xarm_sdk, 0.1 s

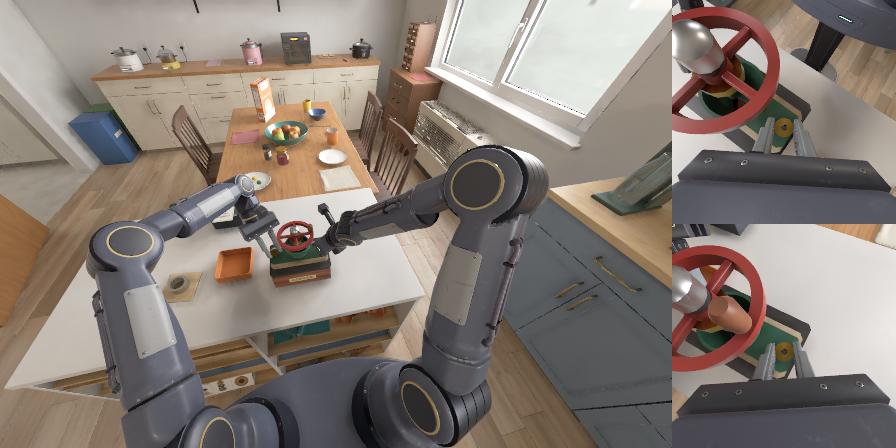R 507 -70 124, 48 28 -83, 51 -86 0, 25. L 514 87 125, -49 -28 -83, -50 86 1, 26. Base. Camera 52 -17 720, 66 -15 -73, -22 -98 0
right.set_servo_cartesian([507.2, -70.2, 124.3, 179.8, -33.9, 30.9])
right.set_gripper_position(189)
left.set_servo_cartesian([513.6, 87.5, 125.5, 179.6, -34.0, -149.5])
left.set_gripper_position(202)
base.move(0.0, 0.0, 0.0)

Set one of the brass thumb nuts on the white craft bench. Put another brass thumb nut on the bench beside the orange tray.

right.set_servo_cartesian([507.0, -69.3, 123.7, 179.9, -33.9, 37.4])
right.set_gripper_position(131)
left.set_servo_cartesian([513.1, 87.5, 124.7, 179.5, -34.1, -143.0])
left.set_gripper_position(132)
base.move(0.1, 0.0, 0.0)
